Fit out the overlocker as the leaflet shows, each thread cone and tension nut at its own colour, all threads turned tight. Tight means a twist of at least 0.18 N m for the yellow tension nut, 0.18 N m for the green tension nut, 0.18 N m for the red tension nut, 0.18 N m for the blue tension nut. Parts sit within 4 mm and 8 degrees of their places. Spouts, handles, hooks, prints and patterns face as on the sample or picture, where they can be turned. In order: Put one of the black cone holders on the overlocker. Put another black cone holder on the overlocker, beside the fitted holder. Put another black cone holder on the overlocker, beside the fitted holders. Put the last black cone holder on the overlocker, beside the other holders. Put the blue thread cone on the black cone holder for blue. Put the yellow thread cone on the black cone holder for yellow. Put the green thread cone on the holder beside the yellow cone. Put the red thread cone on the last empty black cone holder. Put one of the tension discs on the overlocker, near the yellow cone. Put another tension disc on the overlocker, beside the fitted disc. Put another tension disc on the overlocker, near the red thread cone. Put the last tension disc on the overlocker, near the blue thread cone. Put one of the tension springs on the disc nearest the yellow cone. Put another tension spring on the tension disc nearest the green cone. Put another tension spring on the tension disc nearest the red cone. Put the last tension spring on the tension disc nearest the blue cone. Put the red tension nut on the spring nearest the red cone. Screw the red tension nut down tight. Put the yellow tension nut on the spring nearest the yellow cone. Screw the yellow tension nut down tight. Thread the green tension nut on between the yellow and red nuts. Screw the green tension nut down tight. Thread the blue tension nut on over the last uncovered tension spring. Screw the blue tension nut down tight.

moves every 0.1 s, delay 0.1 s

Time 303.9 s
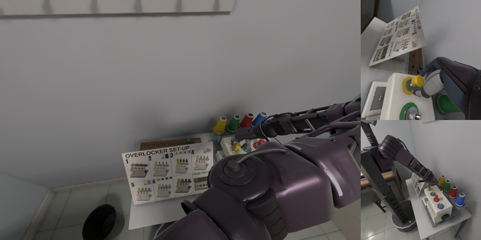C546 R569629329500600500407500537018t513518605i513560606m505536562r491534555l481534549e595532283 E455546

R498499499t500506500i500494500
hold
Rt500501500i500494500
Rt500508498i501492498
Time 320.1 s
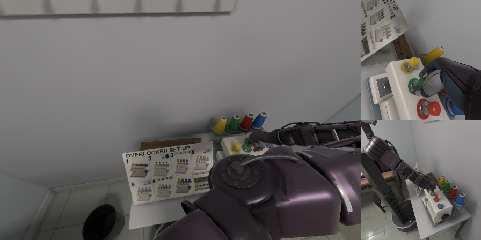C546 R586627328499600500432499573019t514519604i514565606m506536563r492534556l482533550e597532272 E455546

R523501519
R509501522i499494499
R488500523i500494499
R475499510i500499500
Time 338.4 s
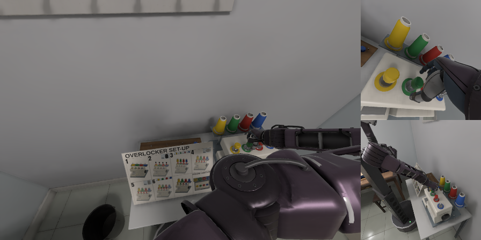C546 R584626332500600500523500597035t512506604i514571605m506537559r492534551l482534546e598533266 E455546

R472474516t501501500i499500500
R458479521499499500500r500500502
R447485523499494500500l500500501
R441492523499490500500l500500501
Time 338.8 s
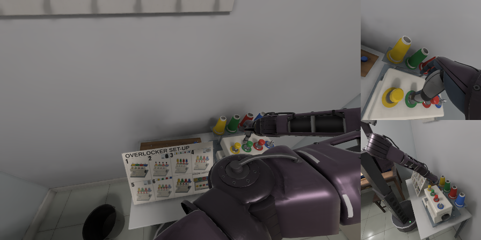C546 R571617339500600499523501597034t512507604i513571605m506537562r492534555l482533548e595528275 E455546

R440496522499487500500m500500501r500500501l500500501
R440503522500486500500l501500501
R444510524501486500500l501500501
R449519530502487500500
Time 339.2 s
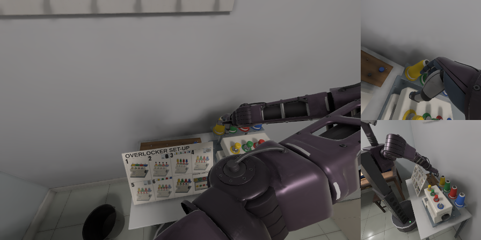C546 R547619348500600499503501600034t512507604i513571605m506537563r492534556l482533549e592534292 E455546

R457528534501488500500l500500501
R464538533501489500500
R471546529501489500500
R478553522501490500500
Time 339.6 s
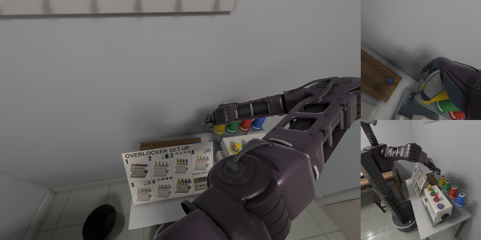C546 R535631359500600500490500600034t512507604i513571605m506537563r492534556l482533550e585547308 E455546

R483557517500491500500
R488559513500492500500
R490560511500492500500
R492560509501493500500
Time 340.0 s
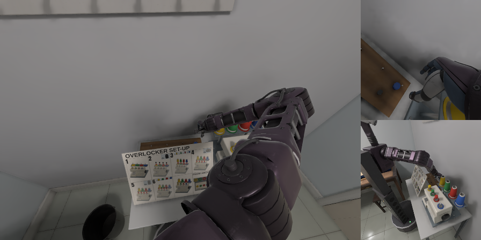C546 R529656366500600499478501598034t512507604i513571605m506537563r492534556l482533550e575561319 E455546

R493557507501494500500
R495548505500495500500
R497534503
R498517501
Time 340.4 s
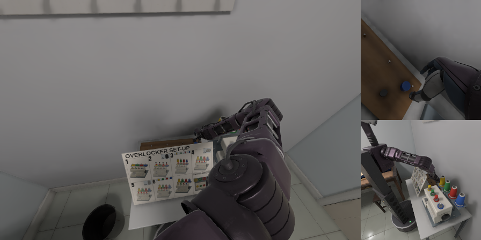C546 R528672367500600499472501596034t512507604i513571605m506537563r492534556l482533550e567574323 E455546

R499506499
R499500499501500500500
hold
hold
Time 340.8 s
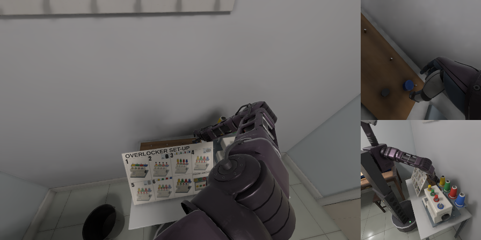C546 R527674368500600500472500596034t512507604i513571605m506537563r492534556l482533550e566575323 E455546

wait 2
R500499499
hold
R500499498
R500499499
R500499499
hold
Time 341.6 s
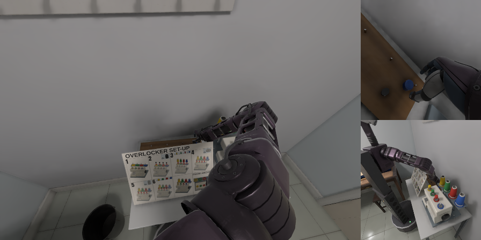C546 R528674367500600500473500596034t512507604i513571605m506537563r492534556l482533550e566575323 E455546

Rt500503500i500497500
R498505499t500506500i500495500
R497512498i500495500
R497518498500499500500t500505500i500495500
R498520498t500504500i500495500
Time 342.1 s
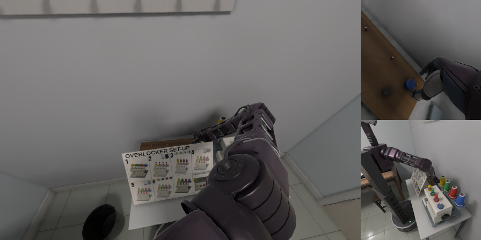C546 R527678367500600500472500596025t513513604i513565605m506537563r492534556l482533550e565578323 E455546

R499519498i500495500
R499515498t500504500i500495500
R499509499i500496500
R499504499t500504500i500496500
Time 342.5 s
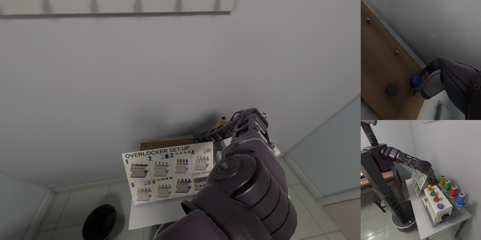C546 R527684367500600500472500596019t513517604i513560605m506537563r492534556l482533550e562583323 E455546

Rt500504500i500496500
Rt500504500i500496500
Rt500504500i500495500
Rt500502499i500497499
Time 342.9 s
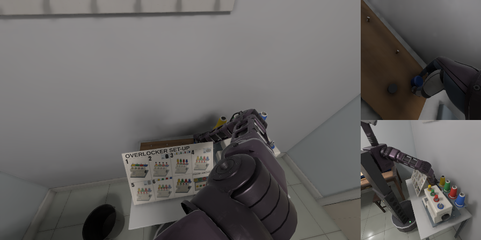C546 R527684367500600500472500596015t513519604i513557606m506537563r492534556l482533550e562583323 E455546

Rt500507499i501493498m500500498r500500498l500500499
Rt501511497i502489496m500500497l501500498
Rr500500497
R500496500t501512497i501489497m500500497l501500498
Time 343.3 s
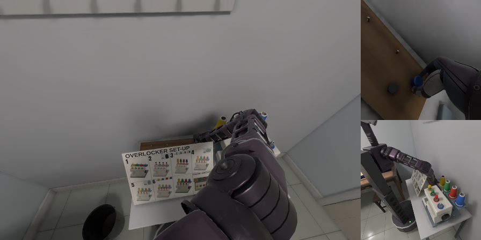C546 R527684367500600500472500596013t513520604i513555605m506537560r492534554l482533548e562583323 E455546

R501485499500498500500t501511498i501491498m500500497r500500498l500500498
R503470499500497500500t500507499i500494499r500500498l500500498
R506454497500494500500t500504499i501496499m500500497r500500498l500500498
R509443495500492500500i501495499r500500498
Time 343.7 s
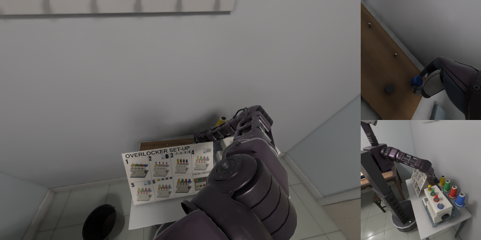C546 R529672366500600500467500594014t513520604i513556605m506537556r492534551l482533546e567575322 E455546

R511438493500491500500t500506499i501493499r500501498l500501499
R511438491500491500500t501508499i501492499m500501499l500501499
R510438488500491500500t501509499i501491498m500501498r500501498l500501499
R510439484500491500500t501510498i501490497l500501499e529456472
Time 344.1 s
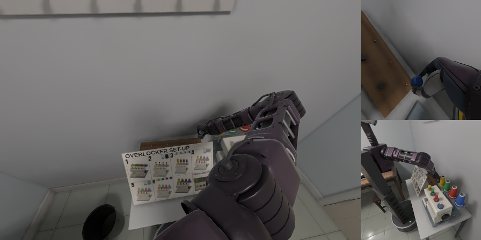C546 R533648363501600500456500590014t513520604i513556605m506538554r492535549l482534544e578557316 E455546

R510441478501492501500t500511497i501489496m500500498l500501499e526456468
R514445472501494501500r500501499l500501499e522455465
R522452466501496501500e519454461
R531461466l500500499e517457457
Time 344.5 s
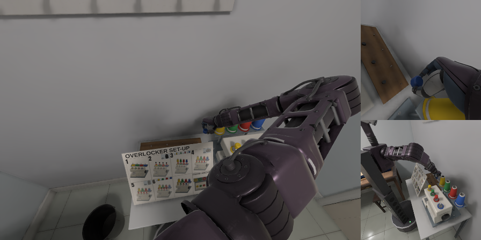C546 R538630354500600502450498587013t512520604i513555605m506538553r492535548l482535543e587540303 E455546

R544473471
R553481480499500500500
R560487488t501510498i501491498r499501499
R562490493498500499500t501509498i501492498
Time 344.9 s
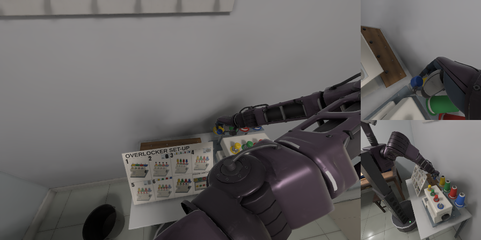C546 R556622346499600502449498586013t512520604i513555605m506537553r492536548l482535543e591528288 E455546

R562492496498501499500t501505499i501495499
R562492498498501499500m500500501r500500501l501500501
R561491498499502499500t501507499i501493499r500499501
R562492496499502499500t500508498i501492498
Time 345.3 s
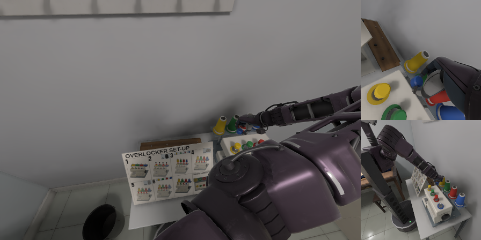C546 R580619344500600500450500587014t513520604i513556605m506537554r491536548l482535543e591524283 E455546

R561493492500505499500t501510498i502491498
R561497487500507499500t501511498i502490497m500500499r500501499l500500499
R558504483500509500500i502489497
R553512482500509500500
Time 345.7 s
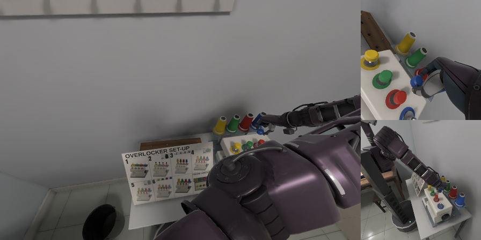C546 R604618340500600500458500591013t513521604i513556605m506537553r491536548l482535543e593526280 E455546

R540516485500507499500
R527516489500505499500
R513510494
Rt501508498i501492498
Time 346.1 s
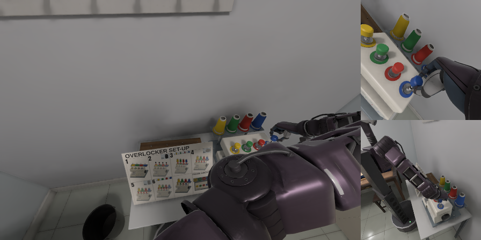C546 R616623336500600500464500593013t513521604i513556605m506537553r491536547l482535543e596533279 E455546

Rt501504499i500496499
Rm500500502r500499501l500500501
Rr500499502l500499502
Rm500500503
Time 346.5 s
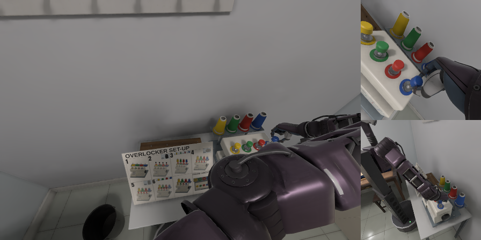C546 R617624335500600500464500593014t513520604i513556605m506537554r491536548l482535543e596533279 E455546

R498499500
R497499501
hold
hold
hold
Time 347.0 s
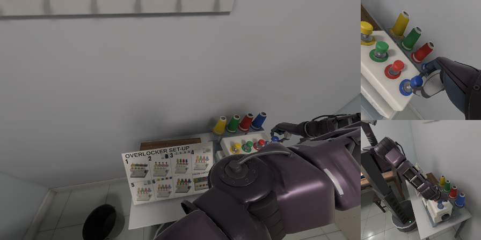C546 R616623336500600500464500593014t513520604i513556605m506537556r491535549l482534545e596533279 E455546

R499500500
R500502500
R501503501
R501504501
R499505501
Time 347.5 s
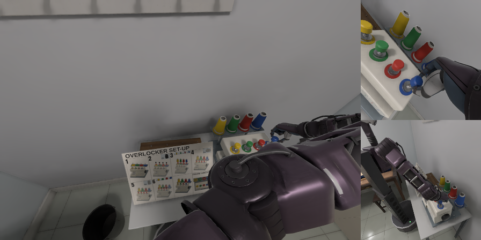C546 R617624336500600500464500593014t513520604i513556605m506537556r491535549l482534545e596534279 E455546

R498505500
R498505500
R499505500
R499505500
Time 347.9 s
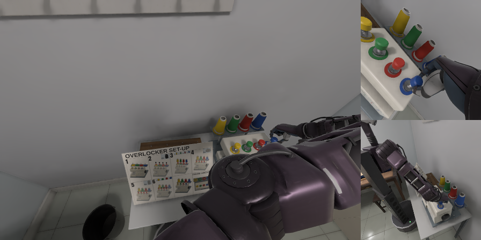C546 R617627336500600500464500593014t513520604i513556605m506537556r491535549l482534545e597536280 E455546

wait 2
Rt499505499l501500501
Rt499502500i500498500
Rt500499500i500501500l500500499
Rt500498500i500502500l500500499
R498500500
hold
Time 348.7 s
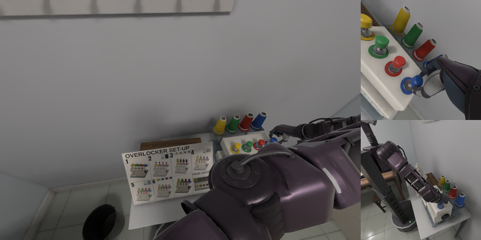C546 R617628336500600500464500593016t513518604i513558605m506537556r491535549l482534544e597537280 E455546

Ri500502500m500500501r500500501l500500501
R493498492m500499503r500499502l500499503
R486497481i500502500m500499504r500499504
R490497482m499499504r500499504l500500503
R504498496l501500501
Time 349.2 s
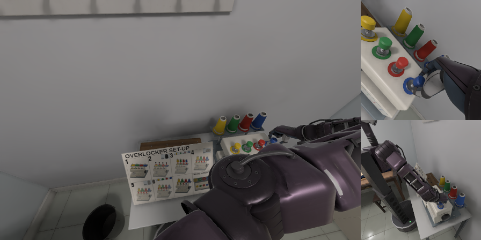C546 R614627332500600500464500593018t513518604i512562605m506536559r492534552l482533547e597534275 E455546

R519499507l501500501
R528500509
R523500513i499495499l500500501
R506500523i499492499
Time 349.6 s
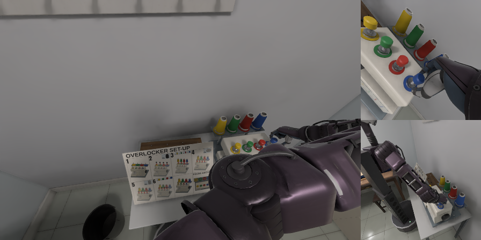C546 R622627333500600500464500593020t513518604i513565606m505536561r492534554l482533548e598539279 E455546

R487499522i500497500l500500501
R476499507m500500501r500500501
R472499494i500501500
R469499492l500500501
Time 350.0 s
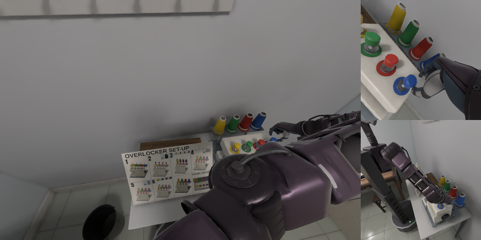C546 R618627339501600499465501593019t509517604i513560605m505536561r492534555l482533549e596536281 E455546

R476499488m500501501
R491499477t507508500
R509499478
R520500492t501501500
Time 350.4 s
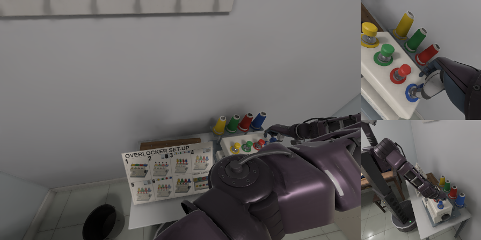C546 R612627333501600500464500593018t513518604i513561605m505537562r492534555l482533550e597534275 E455546

R525500506t499499500e502516510
R528500508
R522500512i499495500
R506500523i499493500
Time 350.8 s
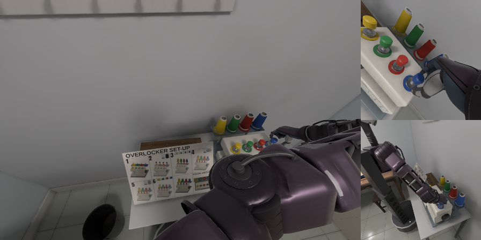C546 R622627334500600500464500593019t513518604i513563605m505537562r492534555l482533550e598539278 E455546

R486499523i500497500
R476499508i500499500
R472499494
R470499492
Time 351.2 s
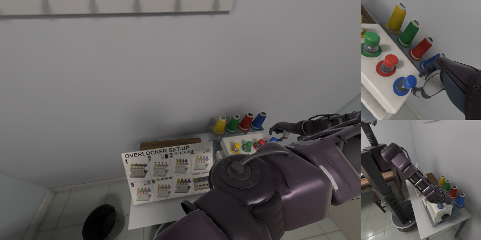C546 R618627339501600499464501593020t508516604i513560605m505537562r492534555l482533550e596537280 E455546

R476499487t507504500
R491499476t508508500
R509499478t504506500
R520500492t500502500
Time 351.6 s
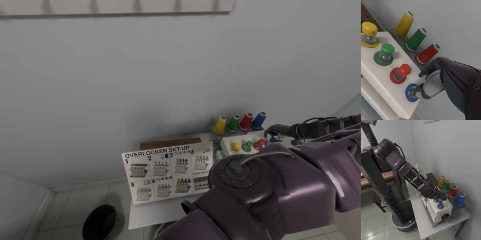C546 R612627333501600500464500593018t514518604i513560605m505537562r492534555l482533550e598534275 E455546

R525500506t499500500
R528500508t498499500
R522501512
R505500523i499493499
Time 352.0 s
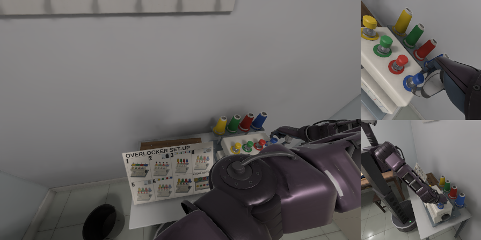C546 R622627333500600500464500593020t513518604i513565606m505537562r492534555l482533550e598539279 E455546

R486499522
R476499508i500499500
R472499494
R470499492
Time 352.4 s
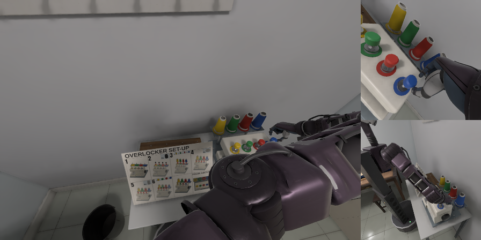C546 R617627338501600500464501593021t507515604i513560605m505537562r492534555l482533550e596537281 E455546

R476499487t507504500
R491499477t508508500
R509499478
R520500492t500501500
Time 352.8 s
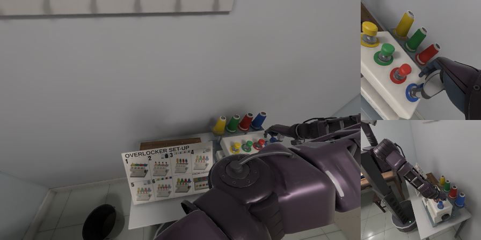C546 R612627333501600500464500593018t513518604i513560605m505537562r492534555l482533550e598534275 E455546

R525500506
R528500508i499500500
R522500512i498495499
R506500523i499493499
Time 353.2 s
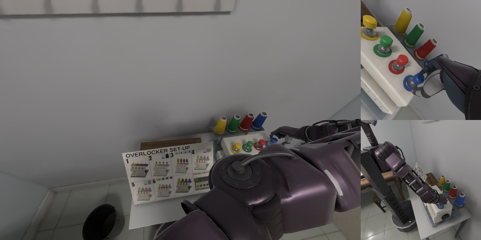C546 R622627334500600500464500593019t513518604i512563606m505537562r492534555l482533550e598539279 E455546

R487499523
R476499508i501499500
R471499494
R469499492
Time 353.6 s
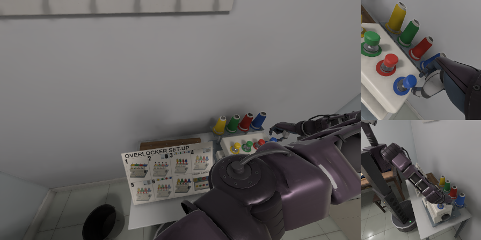C546 R618628339501600500464501593019t508517604i513560605m505537562r492534555l482533550e596537281 E455546

R476499487t507503500
R491499476t508508500
R509500478
R520500492t500502500
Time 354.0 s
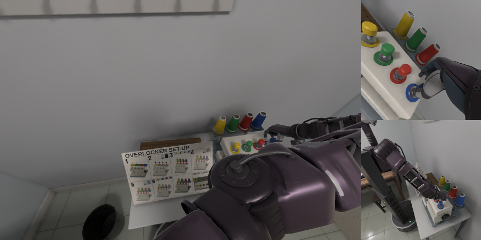C546 R612627333501600500464500593018t514518604i513560605m505537562r492534555l482533550e598534275 E455546

R525500506t499500500
R528500508i499500500e501516511
R526500503t499499500e502515506
Ri498493499
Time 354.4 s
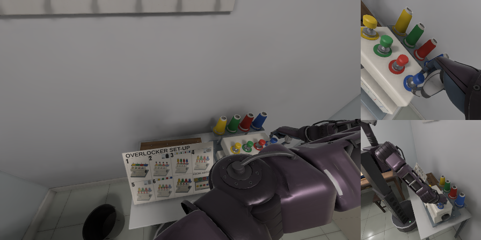C546 R623628333500600500464500593019t513518604i513563606m505537562r492534555l482533550e598539278 E455546

Ri499497500
R498498499i500499500
hold
R497500504
